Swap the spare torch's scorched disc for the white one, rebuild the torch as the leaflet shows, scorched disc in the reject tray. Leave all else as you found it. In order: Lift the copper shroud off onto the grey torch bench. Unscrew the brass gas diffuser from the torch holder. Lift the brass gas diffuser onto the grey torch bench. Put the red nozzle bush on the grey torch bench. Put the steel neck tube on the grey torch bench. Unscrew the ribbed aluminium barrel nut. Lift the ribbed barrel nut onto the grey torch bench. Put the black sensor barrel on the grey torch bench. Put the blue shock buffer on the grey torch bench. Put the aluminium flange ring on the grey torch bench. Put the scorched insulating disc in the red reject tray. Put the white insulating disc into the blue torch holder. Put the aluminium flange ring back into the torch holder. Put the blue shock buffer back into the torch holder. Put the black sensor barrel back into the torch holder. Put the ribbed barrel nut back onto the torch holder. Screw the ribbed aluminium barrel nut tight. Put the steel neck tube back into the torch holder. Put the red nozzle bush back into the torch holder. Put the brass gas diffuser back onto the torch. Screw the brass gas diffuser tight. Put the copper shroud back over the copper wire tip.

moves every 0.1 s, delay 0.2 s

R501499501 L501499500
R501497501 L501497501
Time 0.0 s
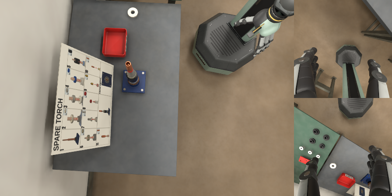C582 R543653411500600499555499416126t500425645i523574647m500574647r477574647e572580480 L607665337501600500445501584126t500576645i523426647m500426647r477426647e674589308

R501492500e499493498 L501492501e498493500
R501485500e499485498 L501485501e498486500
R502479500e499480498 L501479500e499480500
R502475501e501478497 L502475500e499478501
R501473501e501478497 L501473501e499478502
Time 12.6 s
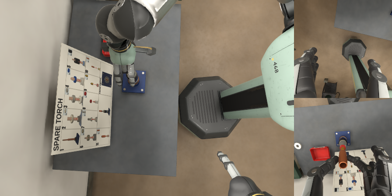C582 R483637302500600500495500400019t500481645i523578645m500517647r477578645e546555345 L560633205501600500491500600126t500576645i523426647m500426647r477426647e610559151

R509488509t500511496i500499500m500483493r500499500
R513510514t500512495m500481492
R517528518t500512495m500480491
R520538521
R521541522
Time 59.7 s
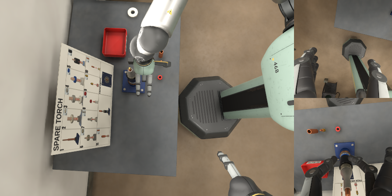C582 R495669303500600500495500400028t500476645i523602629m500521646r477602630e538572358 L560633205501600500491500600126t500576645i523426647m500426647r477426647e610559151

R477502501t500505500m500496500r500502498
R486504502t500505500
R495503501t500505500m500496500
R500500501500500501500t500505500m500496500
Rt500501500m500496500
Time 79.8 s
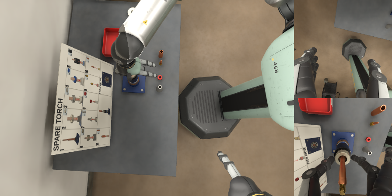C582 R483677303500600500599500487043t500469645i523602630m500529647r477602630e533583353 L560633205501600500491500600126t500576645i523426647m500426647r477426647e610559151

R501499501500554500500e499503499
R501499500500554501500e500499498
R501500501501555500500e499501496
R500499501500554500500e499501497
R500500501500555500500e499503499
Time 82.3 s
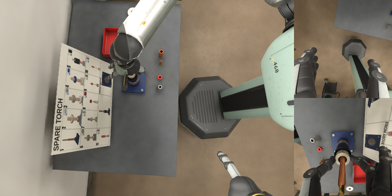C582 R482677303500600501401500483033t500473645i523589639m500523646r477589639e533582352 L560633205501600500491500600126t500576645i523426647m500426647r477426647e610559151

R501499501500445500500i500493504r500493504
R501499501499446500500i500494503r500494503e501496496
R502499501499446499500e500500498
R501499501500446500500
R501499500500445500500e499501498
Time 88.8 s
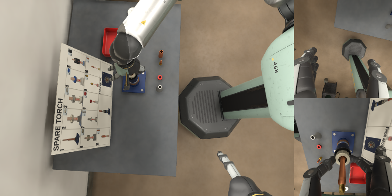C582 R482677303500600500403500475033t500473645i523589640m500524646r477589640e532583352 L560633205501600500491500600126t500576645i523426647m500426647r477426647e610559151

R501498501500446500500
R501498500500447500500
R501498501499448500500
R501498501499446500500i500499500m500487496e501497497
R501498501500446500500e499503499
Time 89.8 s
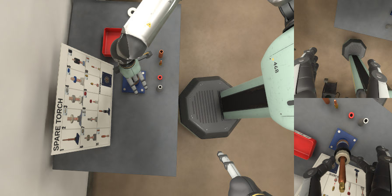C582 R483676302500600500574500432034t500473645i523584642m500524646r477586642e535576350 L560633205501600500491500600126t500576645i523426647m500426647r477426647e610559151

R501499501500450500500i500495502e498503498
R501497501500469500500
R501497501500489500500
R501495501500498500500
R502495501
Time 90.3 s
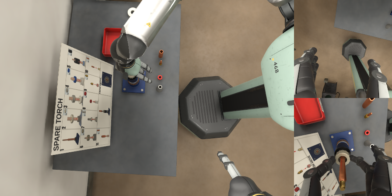C582 R483675303500600500599500484034t500473645i523578645m500524646r477586642e534577350 L560633205501600500491500600126t500576645i523426647m500426647r477426647e610559151

R501496501
R501498501
hold
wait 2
R501493501t500508498i500499500m500489497
R501484501t500507498
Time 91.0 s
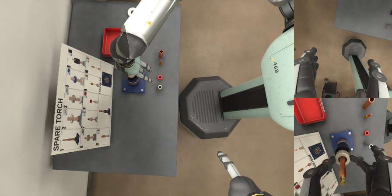C582 R483674303500600500599500484034t500473645i523578645m500524646r477586642e535576350 L560633205501600500491500600126t500576645i523426647m500426647r477426647e610559151

R501471501m500490497
R501461500
R502453500
R504452498t500506498
R511460493500501500500
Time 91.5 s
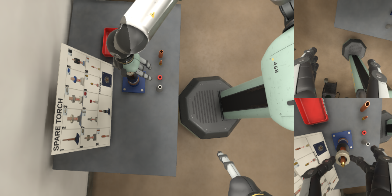C582 R483660302500600500599500484034t500473645i523577645m500524646r477587642e538568350 L560633205501600500491500600126t500576645i523426647m500426647r477426647e610559151

R519476486500502500500m500491497e510483493
R527498480500503500500m500491498e506489495
R531517477500503500500e499501498
R529531479500503500500
R523540484500503499500
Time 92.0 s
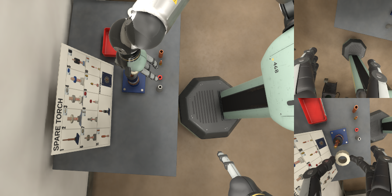C582 R492649295500600500598500481034t500473644i523577645m500524647r477587642e542561349 L560633205501600500491500600126t500576645i523426647m500426647r477426647e610559151

R520546487500503499500
R518546487499503500500
R518546488499503500500
R518545488
R518547488500502500500
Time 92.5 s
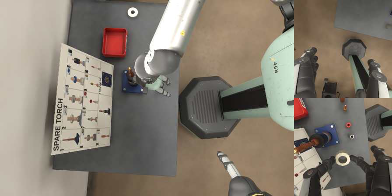C582 R504675285500600500597500474034t500473644i523577645m500524647r477587641e535574347 L560633205501600500491500600126t500576645i523426647m500426647r477426647e610559151

R517547488500503501500
R517546489499503501500
R517546489499503500500
R512540492
R508535495
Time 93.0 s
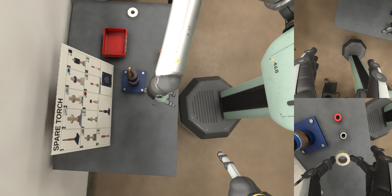C582 R513699279500600500595500470034t500473644i523577645m500524647r477587641e530591340 L560633205501600500491500600126t500576645i523426647m500426647r477426647e610559151

R504525499
R501513500t500504499m500493498r500501499
R501504501t500501500m500497500r500501500
R501500501500501501500t500499500m500501500
R501498501r500501499
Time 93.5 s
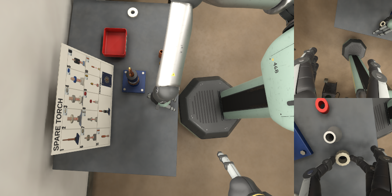C582 R515713277500600500595500469034t500473644i523577645m500524647r477586642e528599337 L560633205501600500491500600126t500576645i523426647m500426647r477426647e610559151

R501498501500500500500t500499500m500501500
Rt500499500m500501500r500499501
Rt500496500i500505498m500504500r500501499
Rt500494500i500511495m500506499r500507495
Rt500495500i500514493r500507495
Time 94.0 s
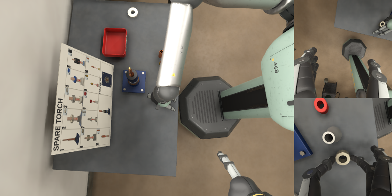C582 R515713277500600500595500468038t500471644i523577645m500526647r477587641e528599337 L560633205501600500491500600126t500576645i523426647m500426647r477426647e610559151

Rt500497500i500516490r500514489
Ri500514490
R501498501i500511492r500508494
R501492501i500507495
R500486502499502500500t500498500m500502500r500504497e501490505
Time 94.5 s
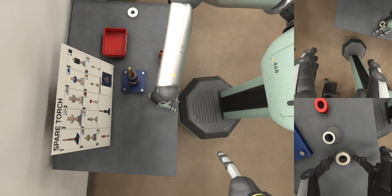C582 R515713277500600500595500468048t500466644i523597634m500532646r477595636e528599337 L560633205501600500491500600126t500576645i523426647m500426647r477426647e610559151

R497481505497506501500t500494500i500501499m500506500r500504496e502487513
R495479509495511502500r500504496
R494482511494514503500
R492486513493516504500i500502498
R492487513493517504500
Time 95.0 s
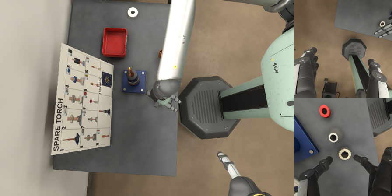C582 R513703280497600494589500454058t500462644i523601631m500537646r477598633e529594346 L560633205501600500491500600126t500576645i523426647m500426647r477426647e610560151

R492487513494517504500
R492487512494516505500
R492487512494517506500
R493488512495517506500
R492487513495517506500e506495517
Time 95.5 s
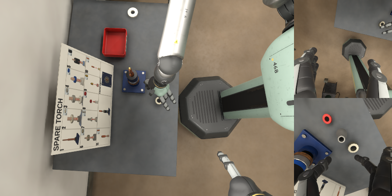C582 R508697286486598485572500431059t500461644i523601631m500538646r477598633e532593362 L560633205501600500491500600126t500576645i523426647m500426647r477426647e610560151

R492487512495516507500
R493487512496516507500
R493488512497517507500
R492487511497517508500
R492487511497517508500
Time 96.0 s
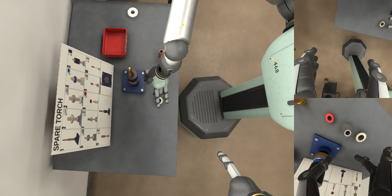C582 R503690292469594484546500411060t500461644i523601631m500538646r477598633e535591369 L560633205501600500491500600126t500576645i523426647m500426647r477426647e610559151

R492487511497517508500
R492488511499517508500
R493488511499517508500e497492486
R493488510499516508500e497491485
R493489509500514507500
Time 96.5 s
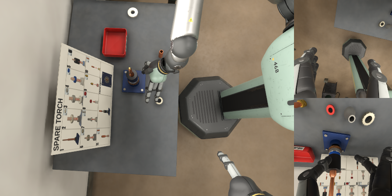C582 R498684298452587493515500401060t500461644i523601631m500538646r477598633e535587368 L560633205501600500491500600126t500576645i523426647m500426647r477426647e610559151

R496492507501510505500
R498495505501506503500
R499497503500503502500
hold
hold
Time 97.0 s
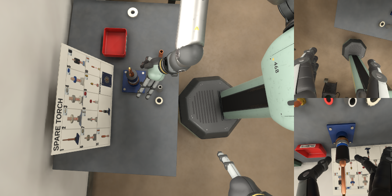C582 R495679302443582503495500400060t500461644i523601631m500538646r477598633e534585363 L560633205501600500491500600126t500576645i523426647m500426647r477426647e610559151

hold
hold
R497502500
R491505501
R484509502
R479511502t500501500i500502498m500499500r500505496
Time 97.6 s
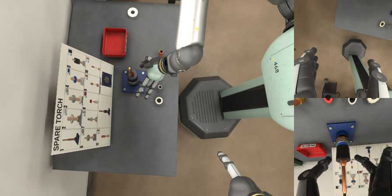C582 R493680302442582503495500400060t500461644i523601631m500538646r477598633e534586363 L560633205501600500491500600126t500576645i523426647m500426647r477426647e610559151

R481510502t500505500m500495500
R488506502t500508500m500492500
R495502501t500511500m500489500
Rt500503500i500502498m500495500r500501499
Rt500505499i500499500m500492498r500498501
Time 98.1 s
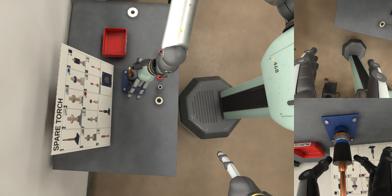C582 R484685302443582503495500400050t500465645i523600632m500533646r477601631e533590364 L560633205501600500491500600126t500576645i523426647m500426647r477426647e610559151

Rt500508498i500496503m500487496r500495504
Ri500494504m500488497r500493506
Rt500511498i500495504m500486497r500494504
Ri500497502r500496503
Rr500497502
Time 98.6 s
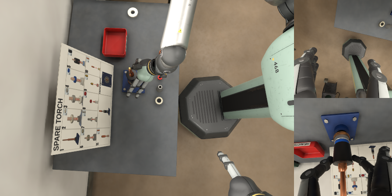C582 R484685302443582503495500400046t500467644i523591638m500530646r477594637e533590364 L560633205501600500491500600126t500576645i523426647m500426647r477426647e610559151

Ri500499500r500495503
Ri500498501r500497502
Ri500496502r500497502
Ri500494503r500497502
R501499500r500498501
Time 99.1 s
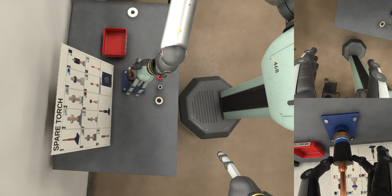C582 R484685302443582503495500400045t500467645i523588640m500530646r477588641e533590364 L560633205501600500491500600126t500576645i523426647m500426647r477426647e610559151

R501499499i500495503
Ri500495502
Rr500498501
hold
Ri500498501
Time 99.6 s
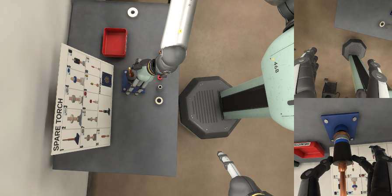C582 R484685302443582503495500400045t500467645i523579644m500530646r477584643e533590363 L560633205501600500491500600126t500576645i523426647m500426647r477426647e610559151

R501496500
R501489500r500498501e502491499
R501477500
R501463500
R501453500e510473503
R500447500e514461499
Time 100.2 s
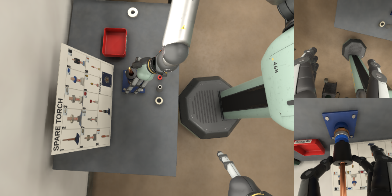C582 R484676302442582503495500400045t500467645i523577645m500530646r477582643e535584365 L560633205501600500491500600126t500576645i523426647m500426647r477426647e610559151

R501445500e517458498
R501443500e521456497
R502450500e519466495
R503459498500501500500e514477496
R507475493e509483490
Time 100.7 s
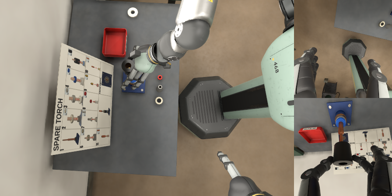C582 R484647301442582503495500400045t500467645i523577645m500530646r477582644e545563365 L560633205501600500491500600126t500576645i523426647m500426647r477426647e610559151

R512496485e504485480
R517515478e496493472
R521528473
R523534470
R524537469
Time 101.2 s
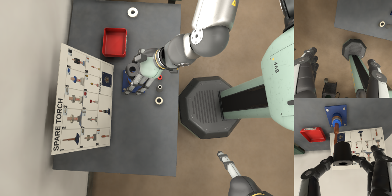C582 R491648292443582503494500400045t500467645i523577645m500530646r477582644e545558354 L560633205501600500491500600126t500576645i523426647m500426647r477426647e610559151

R524536470
R524536470e489517456
R524536470e492519454
R524535470e494522455
R524535471e496525455
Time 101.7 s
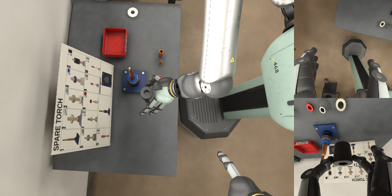C582 R504669275443582503494500400045t500467645i523577645m500530646r477582644e539567330 L560633205501600500491500600126t500576645i523426647m500426647r477426647e610559151

R523535471e498527457
R520538475e499530461
R516544482e499534467
R510545489e496540478
R505541496
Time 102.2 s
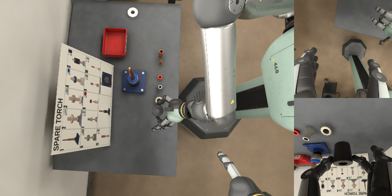C582 R515691260443582504494500400045t500467645i523577645m500530646r477582644e538583307 L560633205501600500491500600126t500576645i523426647m500426647r477426647e610559151

R502532500
R501519501
R501509501t500505499m500493499
Rt500500501m500499500
Rt500499500m500501500
